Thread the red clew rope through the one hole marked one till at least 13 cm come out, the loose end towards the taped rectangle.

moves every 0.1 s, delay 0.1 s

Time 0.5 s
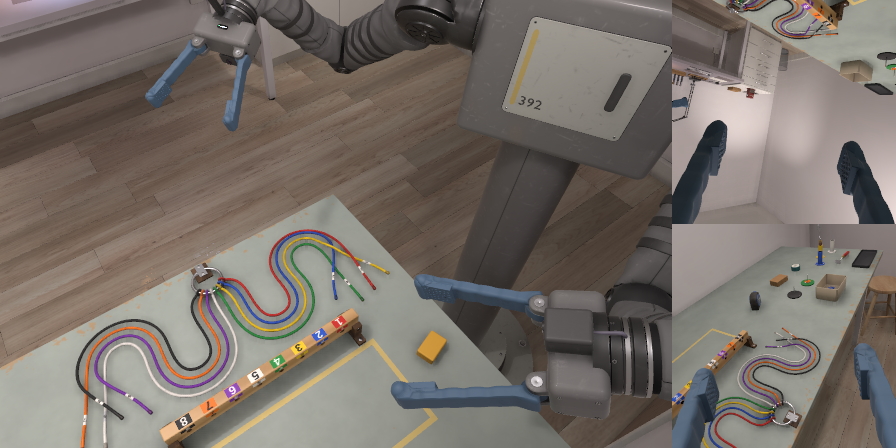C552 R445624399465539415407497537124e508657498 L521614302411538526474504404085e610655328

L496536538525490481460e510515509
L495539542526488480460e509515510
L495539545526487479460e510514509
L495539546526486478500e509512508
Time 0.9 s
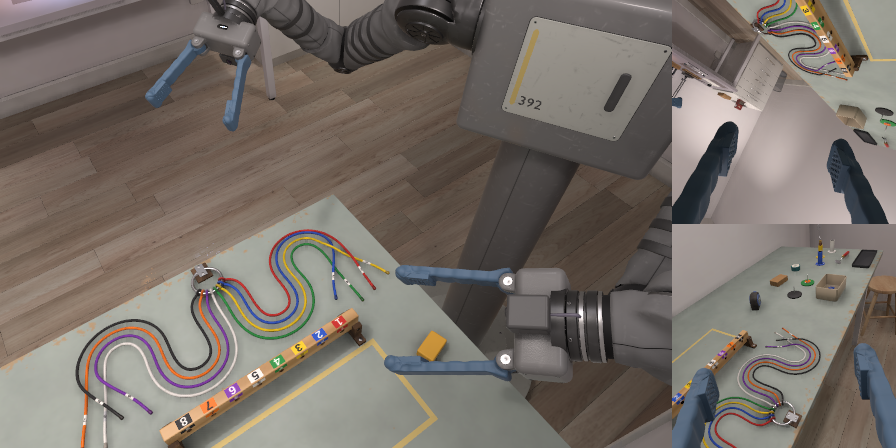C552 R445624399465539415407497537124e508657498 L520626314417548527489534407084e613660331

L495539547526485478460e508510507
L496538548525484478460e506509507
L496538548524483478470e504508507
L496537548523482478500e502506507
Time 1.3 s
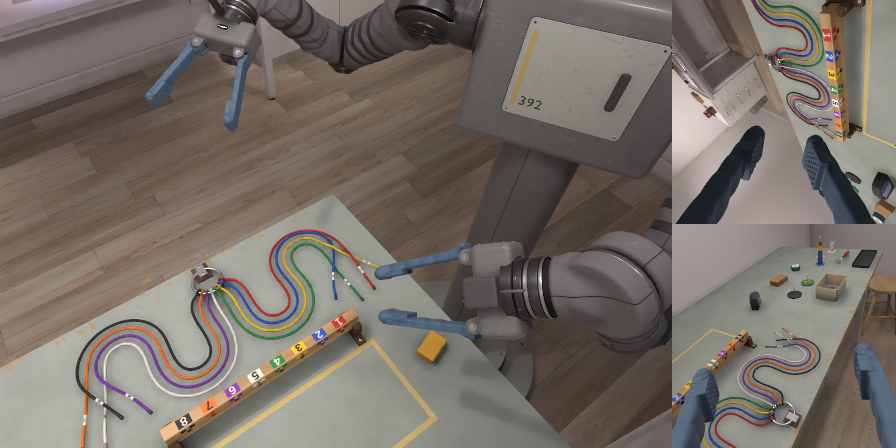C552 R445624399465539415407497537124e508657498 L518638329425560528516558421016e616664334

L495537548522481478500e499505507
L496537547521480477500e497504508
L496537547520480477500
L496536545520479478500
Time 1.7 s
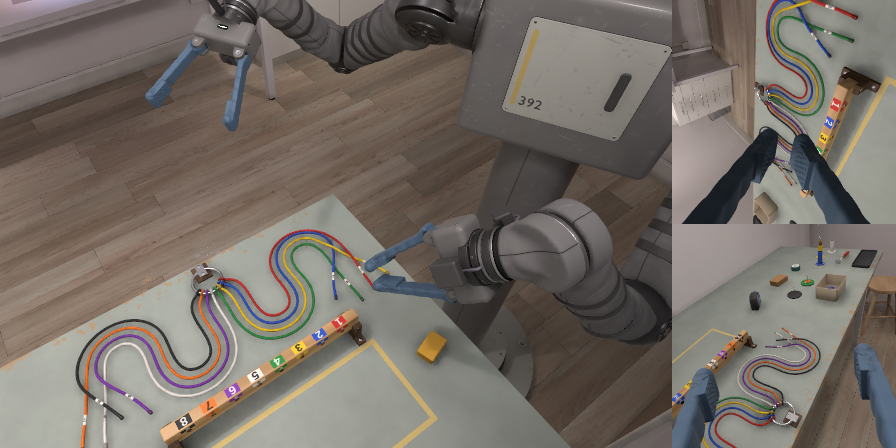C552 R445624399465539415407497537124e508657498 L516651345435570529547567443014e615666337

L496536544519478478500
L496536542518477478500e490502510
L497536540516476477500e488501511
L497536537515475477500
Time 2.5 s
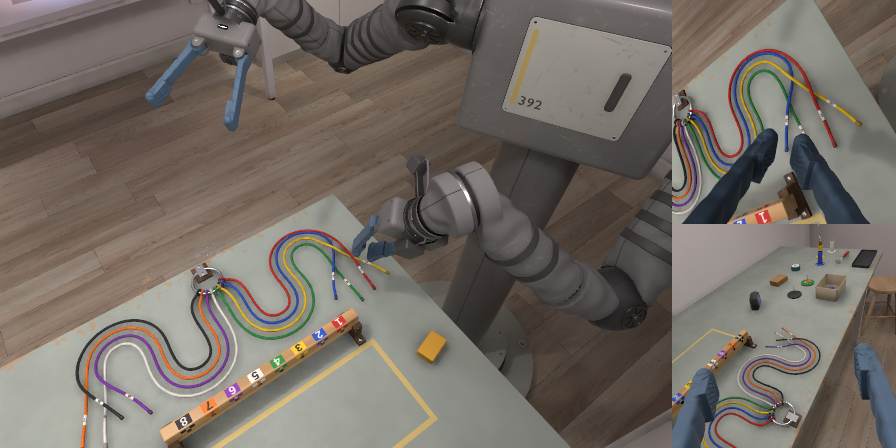C552 R445624399465539415407497537124e508657498 L514674370459586529591542505014e608666343

L499535520510473478500
L500532515508474480500
L500529511507477482500
L500524507505482487500
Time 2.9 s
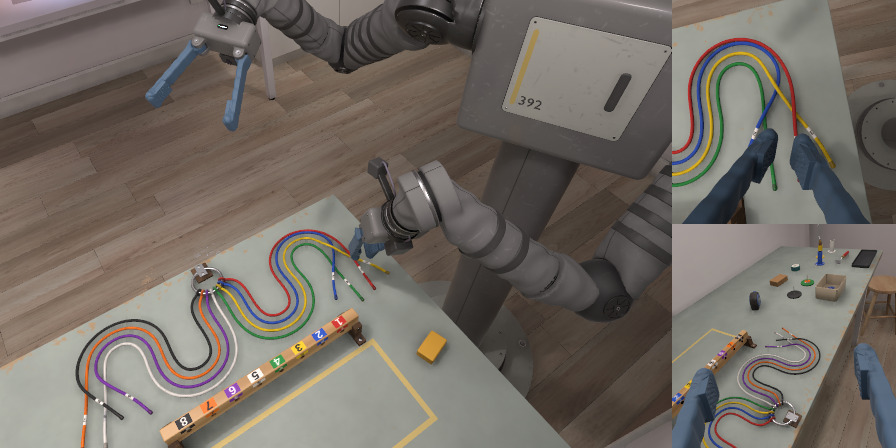C552 R445624399465539415407497537124e508657498 L514685377472592528592517536014e604665346

L501520504503489492500
L501514502501495496500
hold
hold
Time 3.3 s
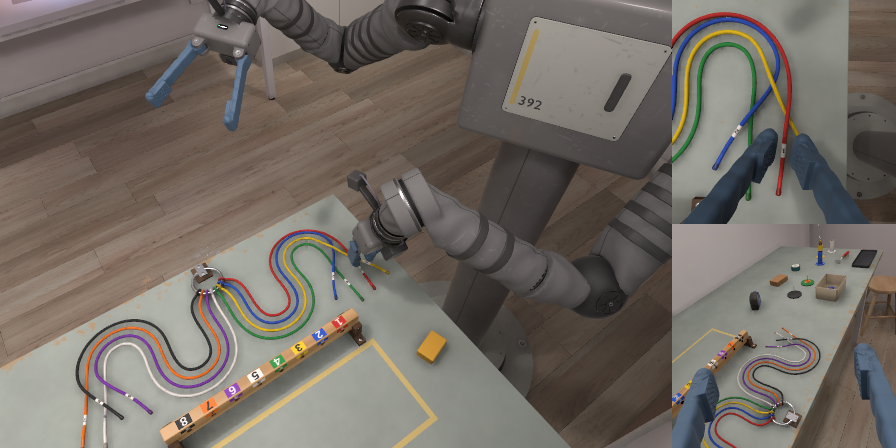C552 R445624399465539415407497537124e508657498 L514692378477593528587507548014e604666347

L500501500
hold
hold
L499506500500498500500e502505507
L498513500500496500500e504508509
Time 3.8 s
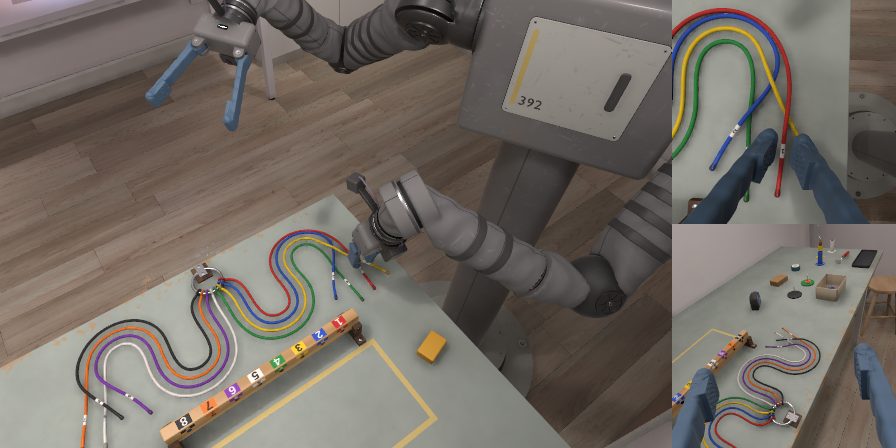C552 R445624399465539415407497537124e508657498 L514692378477593528587507548014e604666347

L498519500500495500500e506507504
L498521499e507503496
L499518499e507501494
L499513499
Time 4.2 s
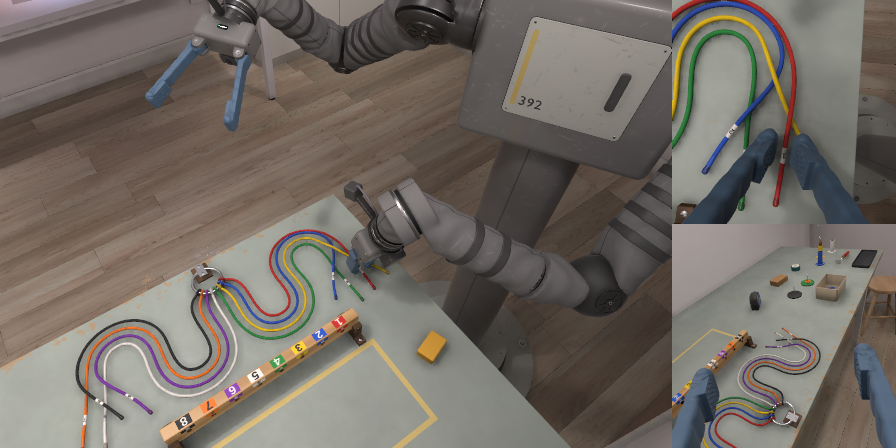C552 R445624399465539415407497537124e508657498 L514699378476593527585507552014e606667348

hold
L500503500500499500500
hold
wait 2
L500503500500500500487
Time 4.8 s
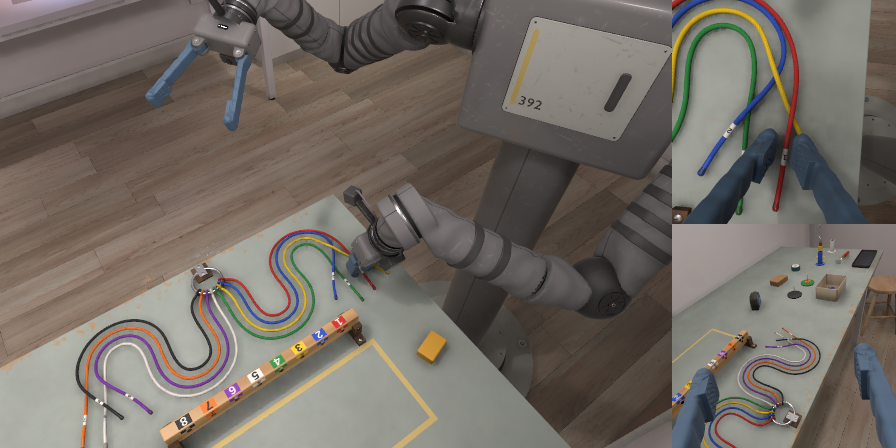C552 R445624399465539415407497537124e508657498 L514700378476593527585507553013e606667347

hold
hold
hold
hold
hold
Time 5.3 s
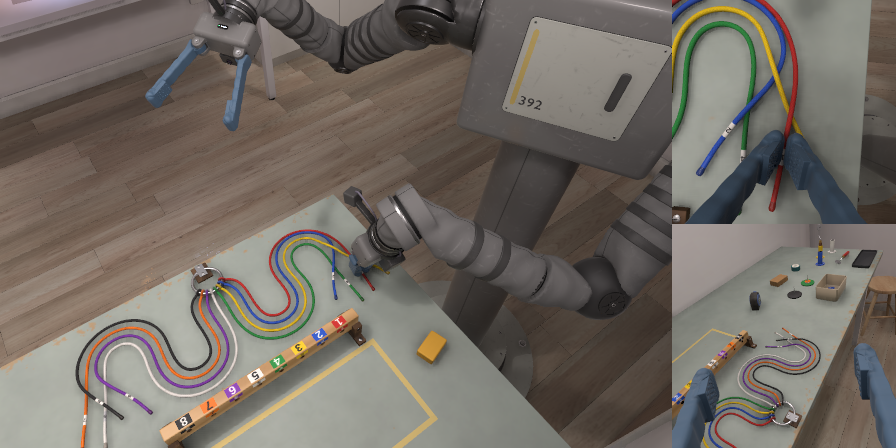C552 R445624399465539415407497537124e508657498 L514700378476593527585506553002e607667347

L499501500
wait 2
L499496500
L497490499500500501500
L491480494499499502500
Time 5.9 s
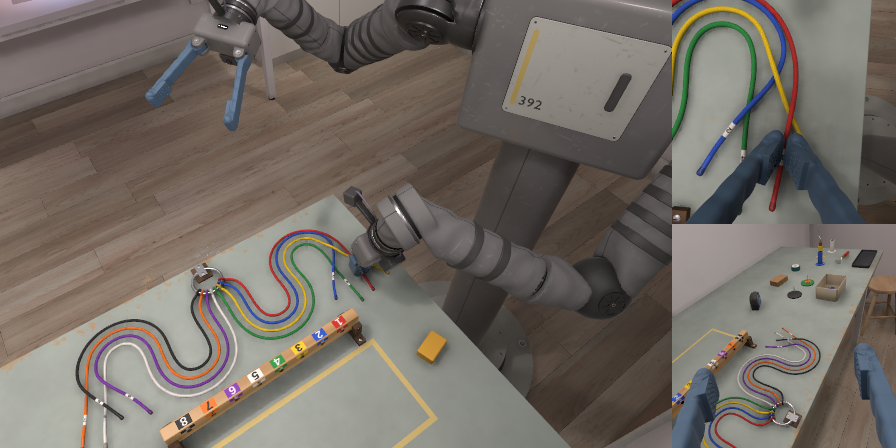C552 R444624399465539415407497537124e508657498 L513699378476593527585507553002e606667347

L485473489497498502500
L476473481495498503500
L469477475494497503500
L464484470494497504500e477474489
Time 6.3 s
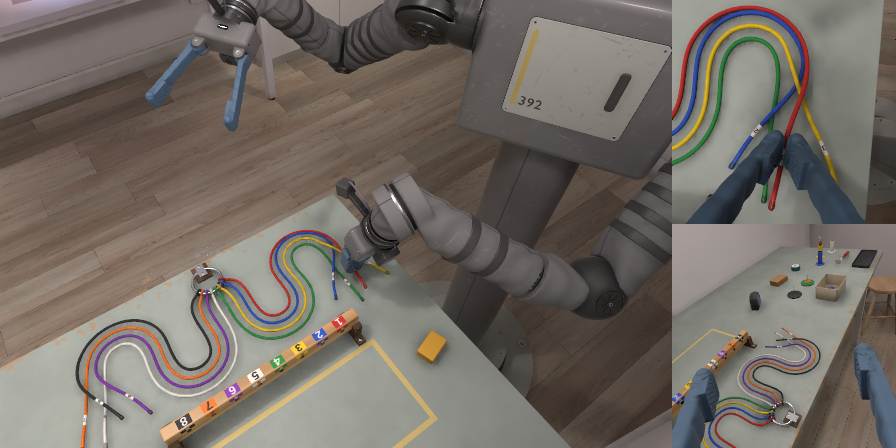C552 R445624399465539415407497537124e508657498 L507691373473594523584511554002e601661344

L462490468494496504500e479474489
L466496468494496504500
L472500471494497504500
L482502477495498504500
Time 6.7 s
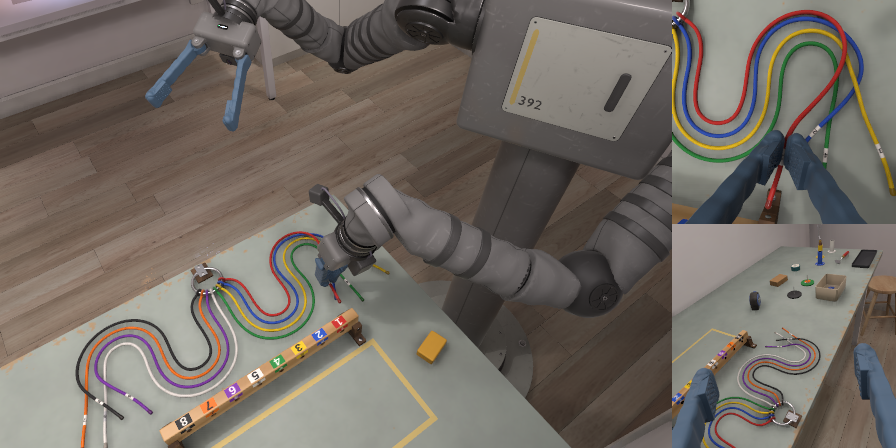C552 R445624399465539415407497537124e508657498 L496689363469594516581517556002e594654342

L490503484
L497503490498499502500
hold
hold
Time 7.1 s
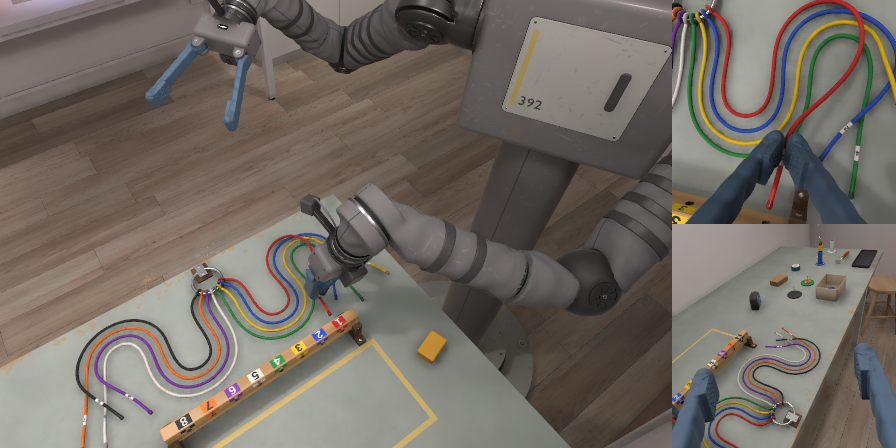C552 R445624399465539415407497537124e508657498 L493690359466593512580521557002e594653341

hold
hold
L500500498501496500500
L500499495501493501500
L501499493502492501500
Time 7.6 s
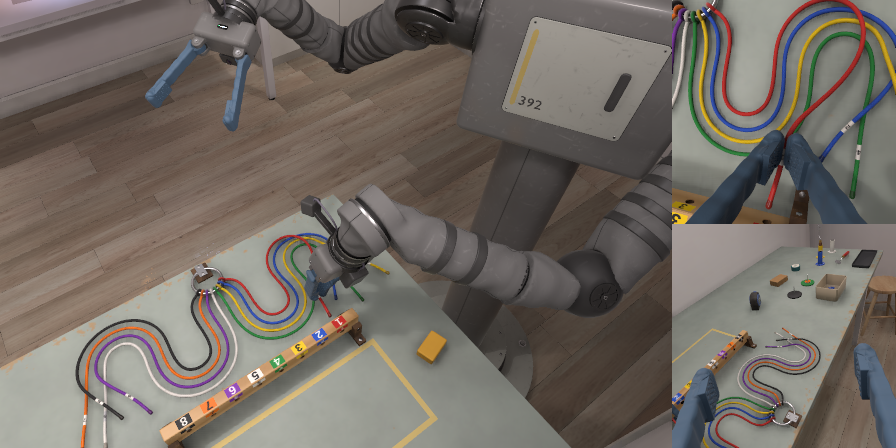C552 R445624399465539415407497537124e508657498 L493690358466593512579521558002e595654341

L502499491501494501500
L504500491501496500500
L506500490
L508500488
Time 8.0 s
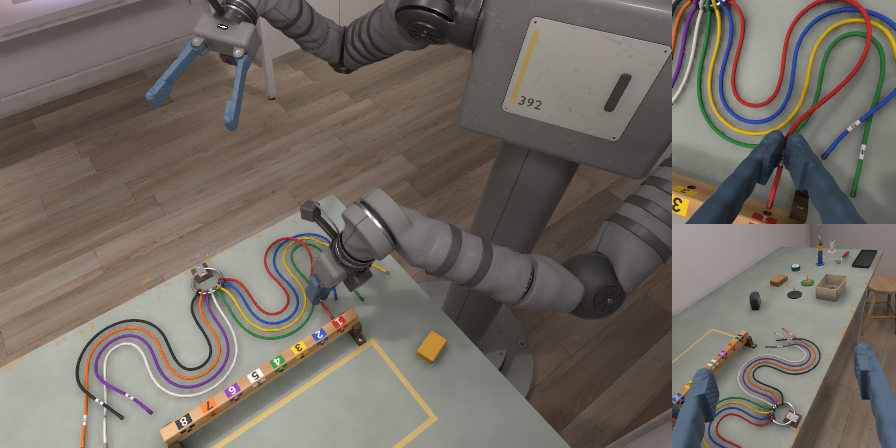C552 R445624399465539415407497537124e508657498 L494689356465593511574521564002e596654340

L510499485
L511499483
L511500482
L509500485
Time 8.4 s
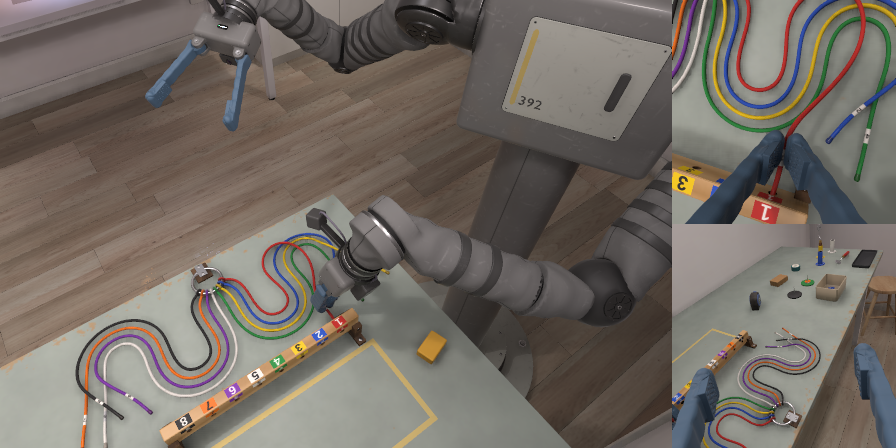C552 R445624399465539415407497537124e508657498 L497689351465593511574521564002e600655337

L507500488
hold
hold
L501500499
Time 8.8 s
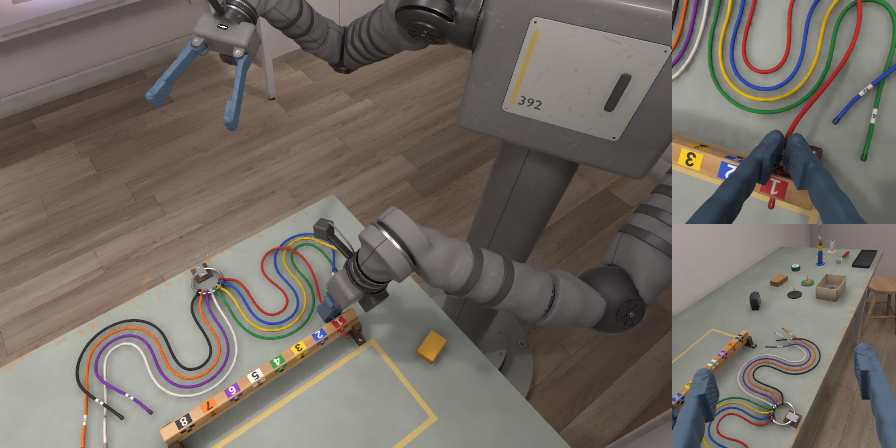C552 R445624399465539415407497537124e508657498 L499689347465593511574521564002e601655335

hold
hold
L500500500500500500513
hold
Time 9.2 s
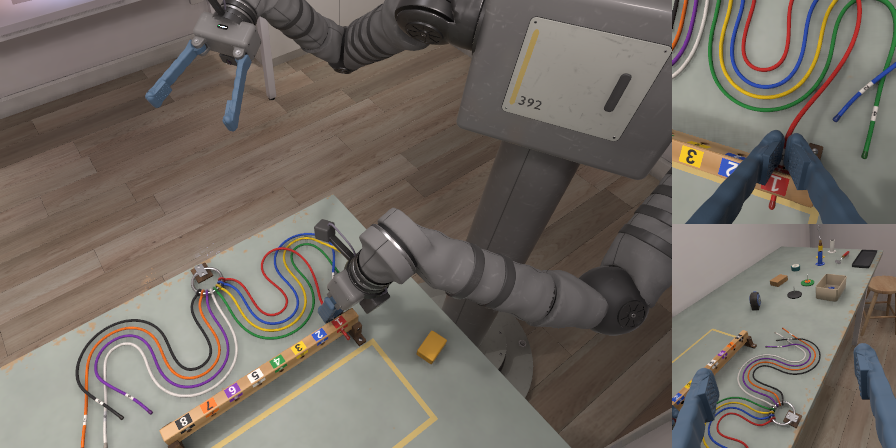C552 R445624399465539415407497537124e508657498 L500689347465593511574521564002e601655335

hold
hold
hold
hold
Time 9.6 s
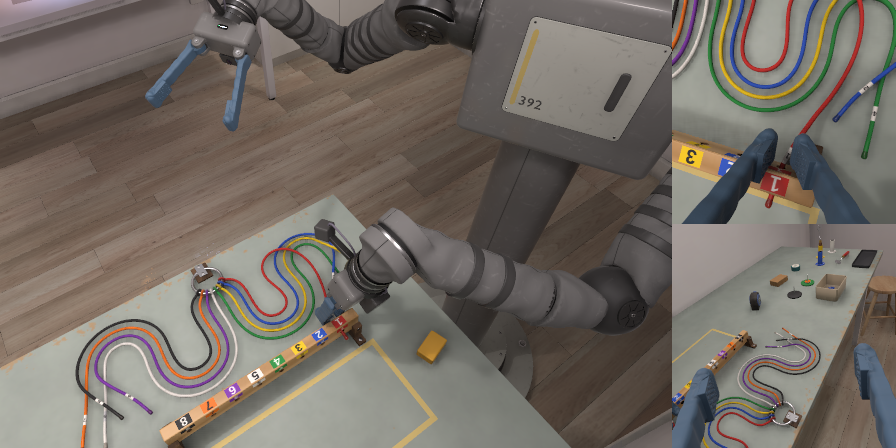C552 R445624399465539415407497537124e508657498 L500689347465593511574521564015e601655335

hold
hold
L500495500
L500489499
L502480496497501500500
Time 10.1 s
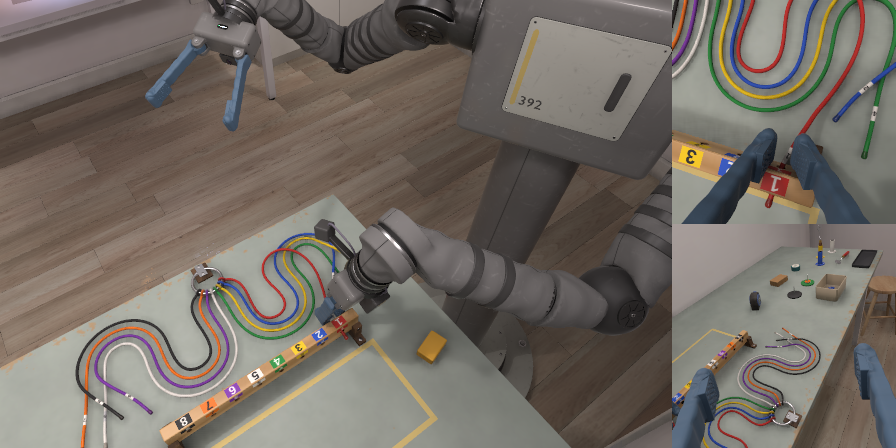C552 R444624399465539415407497537124e508657498 L499689347465593511574521564015e601655335

L505473492495501500500
L511473484492501499500e500488487
L515478477489502498500
L518492473488502497500
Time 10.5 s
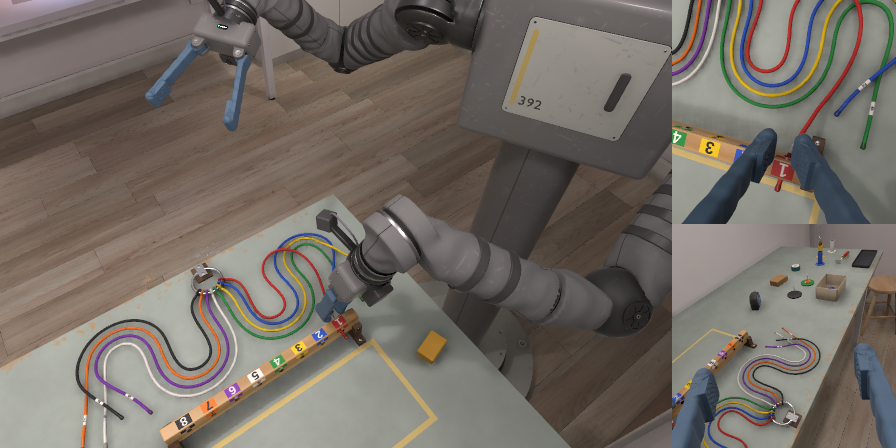C552 R445624399465539415407497537124e508657498 L501681344465593506575524562015e601651331

L518505473488502497500
L515518478490502497500
L511525484492502498500
L506527491
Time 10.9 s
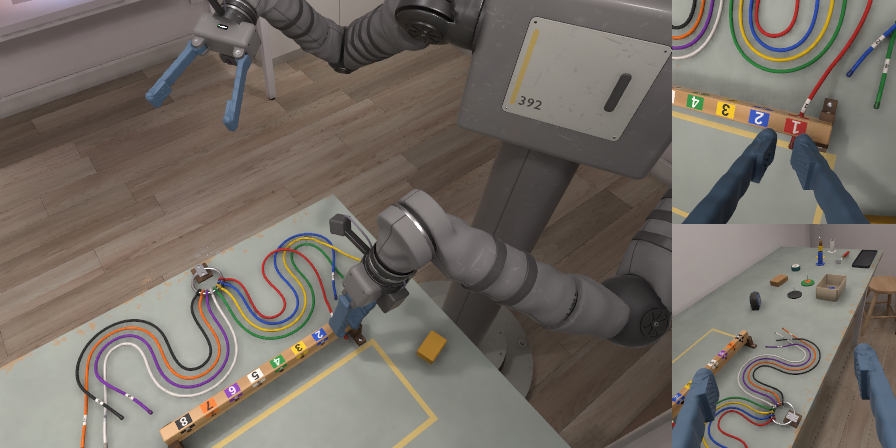C552 R445624399465539415407497537124e508657498 L507682336468594495577529557015e605652328

L503524496497501499500
L501518498
L499512500499500500500
hold
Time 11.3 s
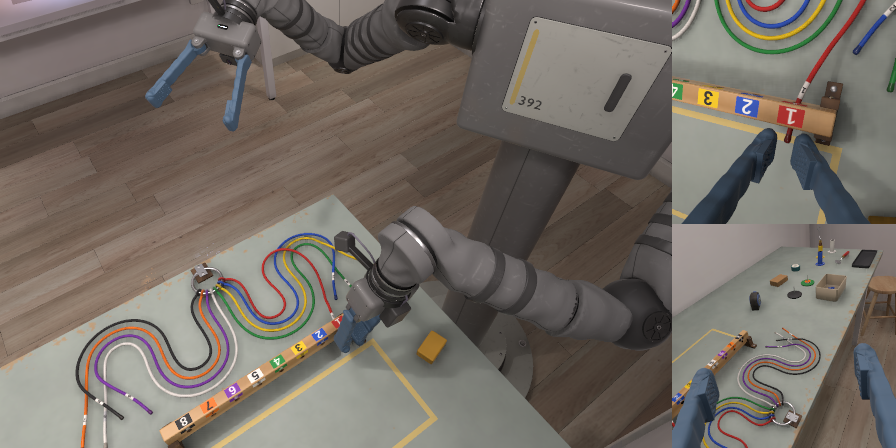C552 R444624399465539415407497537124e508657498 L508690334469595492578531555015e607654329

hold
hold
hold
L500500500500500500485
hold
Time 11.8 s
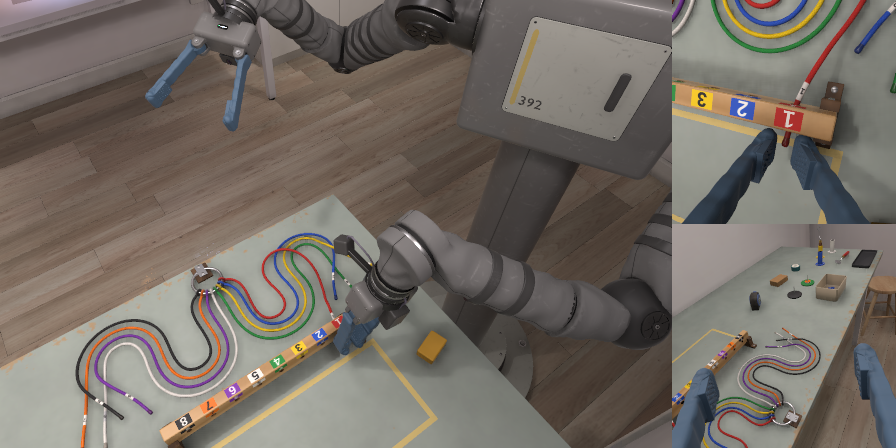C552 R445624399465539415407497537124e508657498 L508691334468594492578531555015e607655329

hold
hold
L500500500
hold
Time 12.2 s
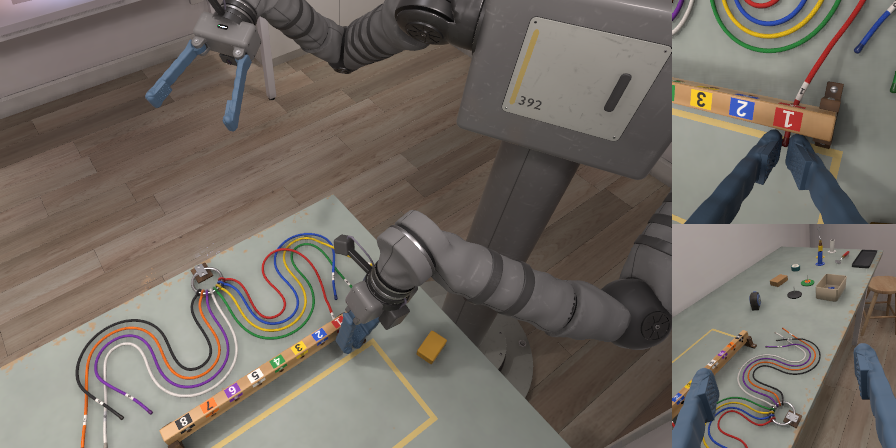C552 R445624399465539415407497537124e508657498 L508691334468595492578531555005e607655329

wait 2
L502500498
L504500494
L508500487
L512500479
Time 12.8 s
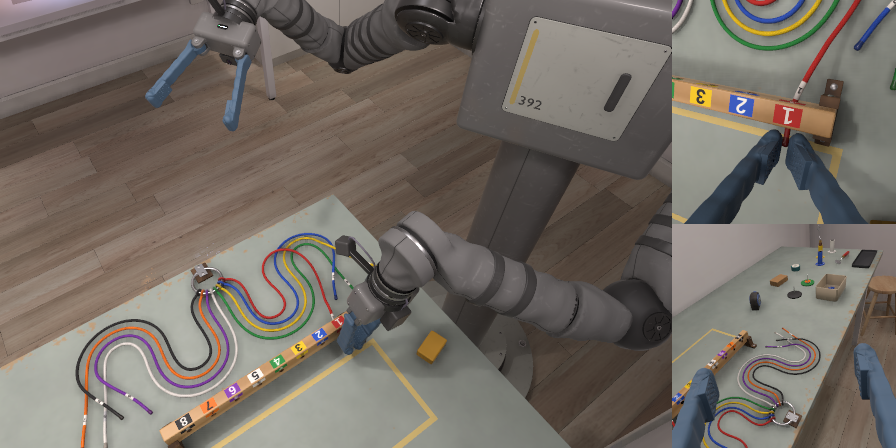C552 R445624399465539415407497537124e508657498 L509691333468594492578531555005e608655328

L517501470498499499500e515501490
L520501462496498498500
L522503456494497496500
L522505454493497495500
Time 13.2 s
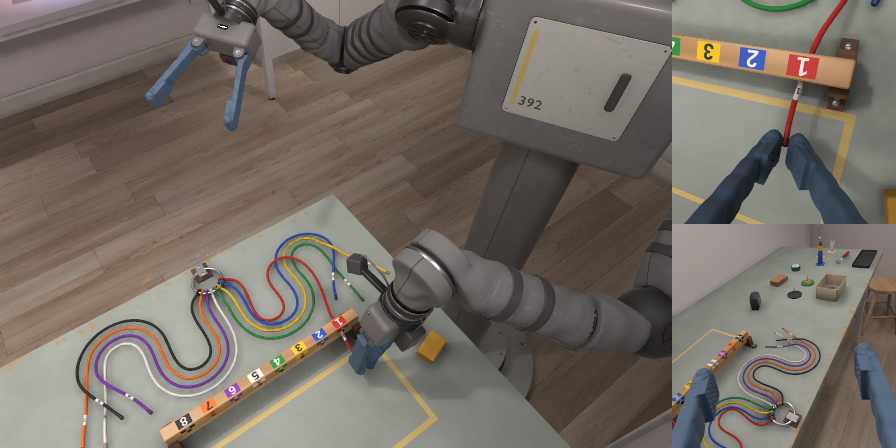C552 R445624399465539415407497537124e508657498 L515691322470595488577531555005e614654325

L521509453492497495500
L519512455492497495500
L517515461492497496500
L514515470493498497500
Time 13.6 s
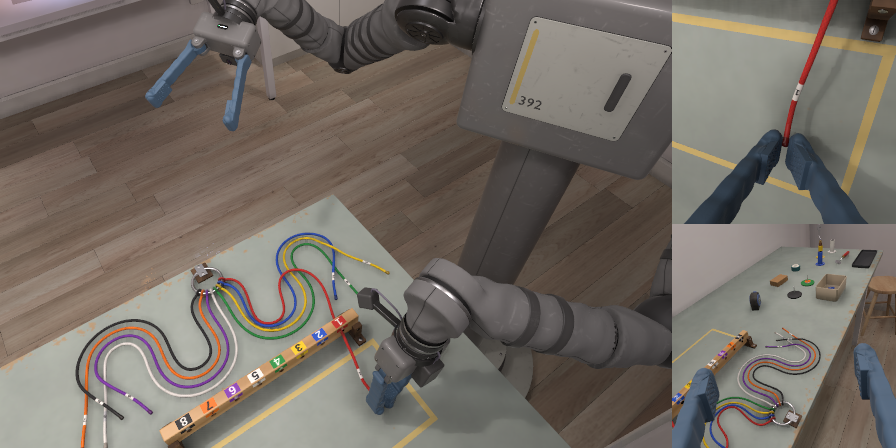C552 R445624399465539415407497537124e508657498 L521695307476595479577532555005e618653321

L511513479495498498500
L508510487497499498500
L504506493
hold
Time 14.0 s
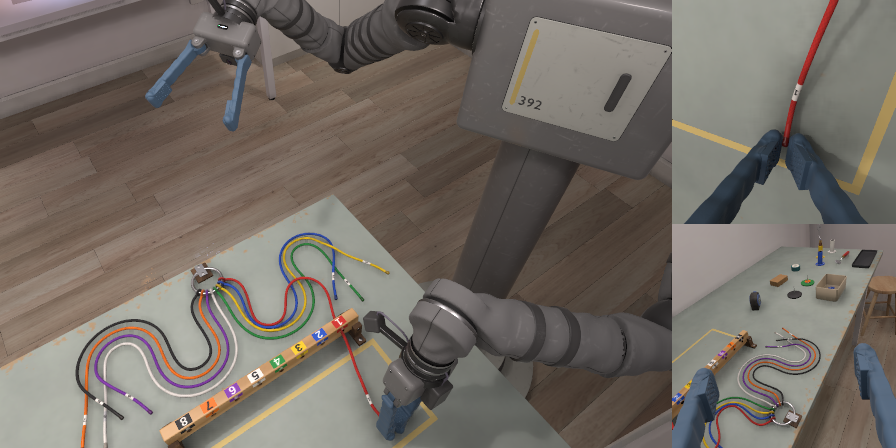C552 R445624399465539415407497537124e508657498 L524699302478594475577532555005e620653320

hold
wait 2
L500499500499500500534
L500497500
L500494500
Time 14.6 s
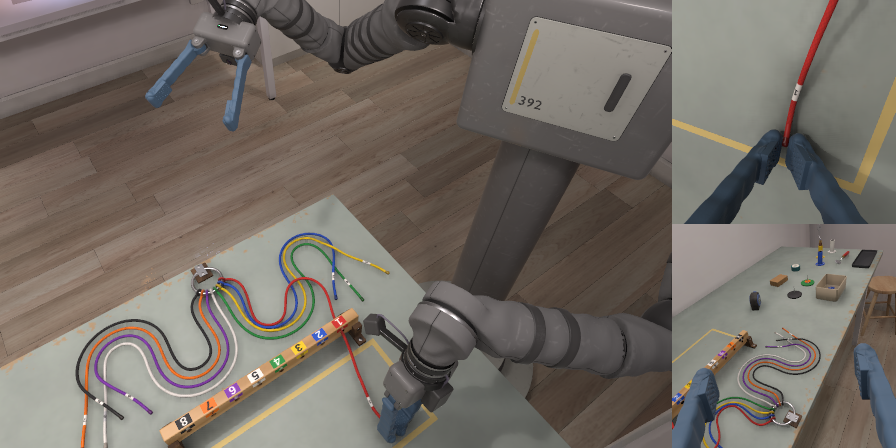C552 R445624399465539415407497537124e508657498 L524699301479594474577532554005e620653320

L500491501
L499484502
L499477504
L497468507
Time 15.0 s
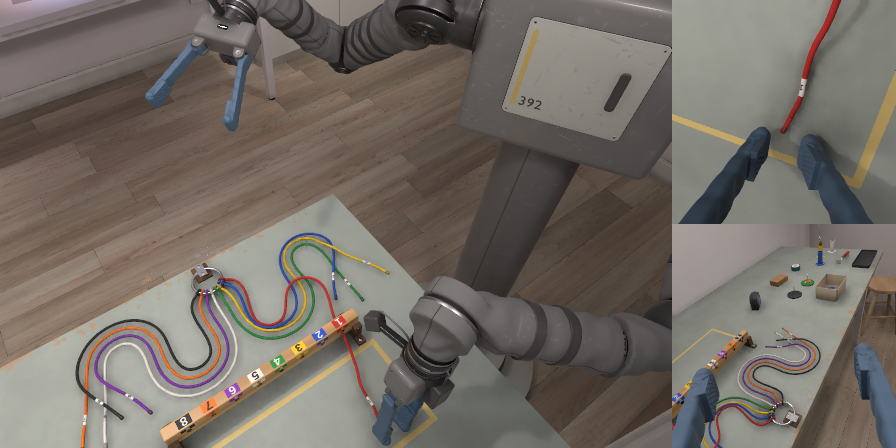C552 R445624399465539415407497537124e508657498 L524695301479594474577533554040e619652319

L497462511
L495458515
L495459517e484484496
L495466515e486486497
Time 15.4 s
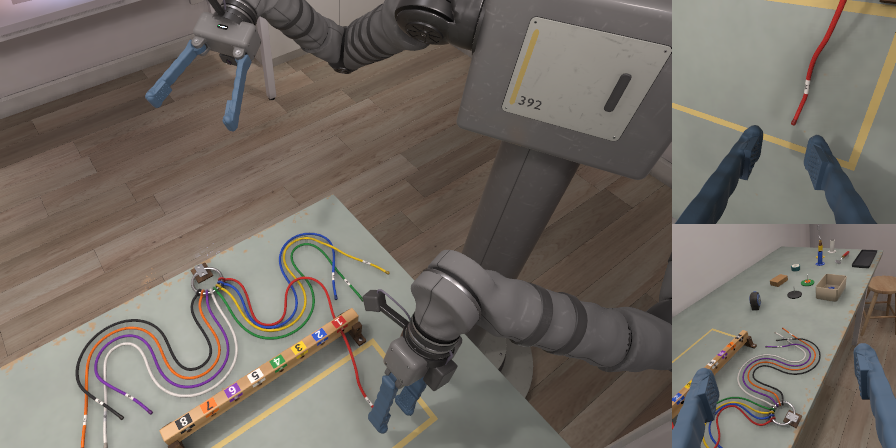C552 R445624399465539415407497537124e508657498 L523683305478594474577533554040e616647318

L496476511e489490499
L498487506
L499494503
hold
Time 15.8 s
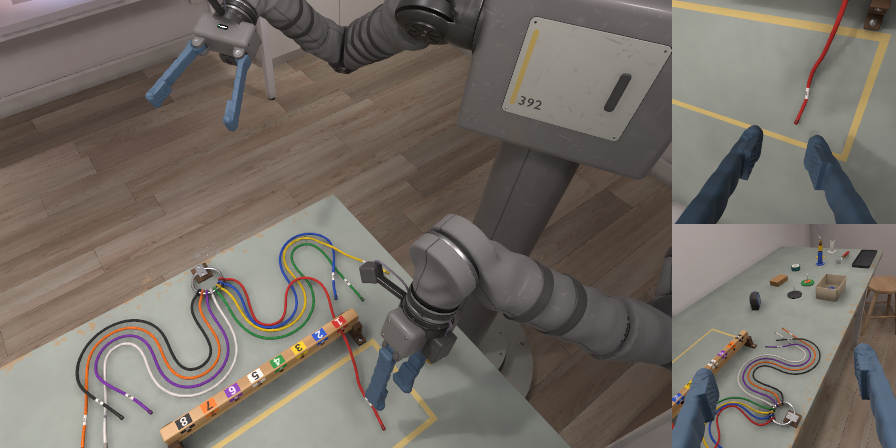C552 R445624399465539415407497537124e508657498 L522675309478594474577533554040e613645317

hold
hold
hold
hold
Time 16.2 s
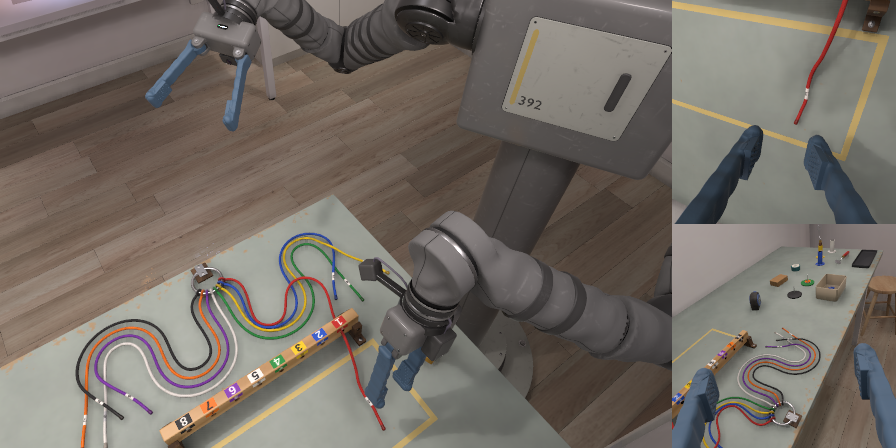C552 R445624399465539415407497537124e508657498 L522675309479594474577533554040e613644317

hold
hold
hold
hold
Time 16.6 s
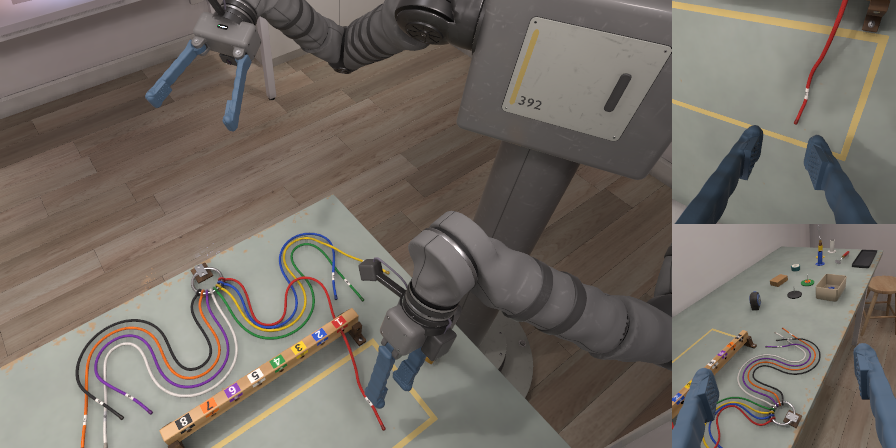C552 R445624399465539415407497537124e508657498 L522675309479594474577533554040e613644317

hold
hold
hold
hold
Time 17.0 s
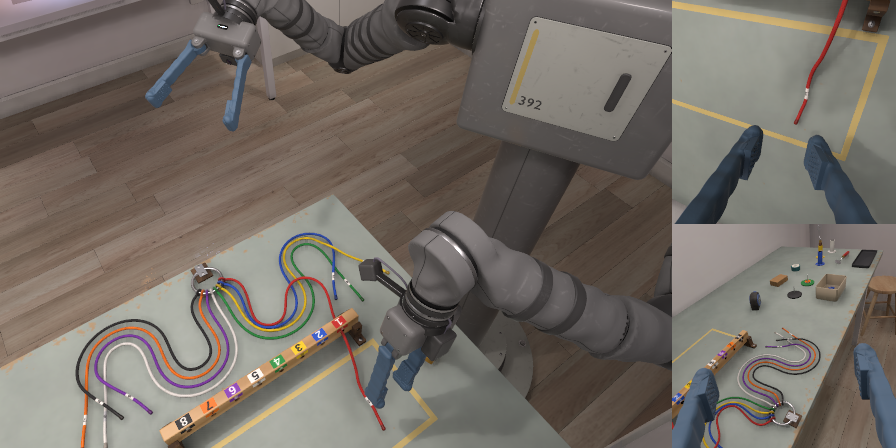C552 R445624399465539415407497537124e508657498 L522675309479594474577533554040e613644317

done
